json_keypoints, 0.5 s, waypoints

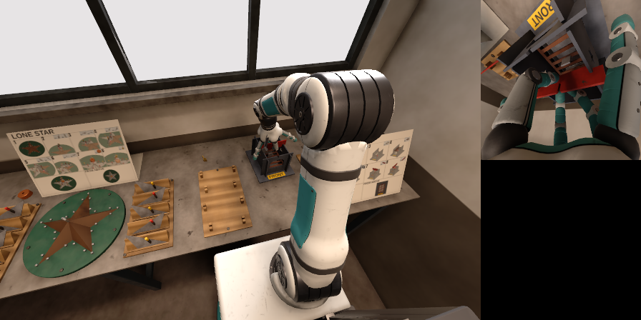R 578 -120 148, 16 -29 -94, 98 12 13, 19, tips 0 -19 146, 102 -33 138, 10 13 146, -11 13 147, -101 -33 139. Base. Camera 17 169 750, 63 -15 -76, -23 -97 0
{"arm": {"points": [558.8, -85.3, 261.6, 558.5, -122.0, 145.7, 597.1, -117.4, 150.7], "thumb": [0.0, -18.8, 146.3], "index": [102.0, -33.0, 138.1], "middle": [9.8, 13.2, 146.2], "ring": [-11.2, 13.5, 146.8], "little": [-100.6, -32.7, 138.8]}, "base": [0.0, 0.0, 0.000]}

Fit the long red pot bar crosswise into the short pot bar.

{"arm": {"points": [557.8, -83.1, 280.6, 555.6, -119.5, 164.3, 597.5, -114.9, 169.8], "thumb": [0.0, -19.8, 146.4], "index": [112.7, -36.6, 129.0], "middle": [11.3, 15.4, 146.2], "ring": [-11.2, 15.2, 147.0], "little": [-111.1, -36.2, 130.3]}, "base": [-0.1, 0.0, 0.000]}
